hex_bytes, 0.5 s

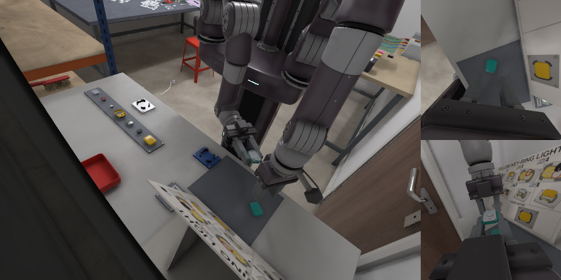R 183 437 365, 31 0 -95, -95 0 -31, 32. L 216 472 276, 0 100 0, -95 0 -31, 40. Base. Camera 1414, 10 72 69, 99 -14 0

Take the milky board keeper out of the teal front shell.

800800800800800800FFF55882548780A7FA7FC940800800800
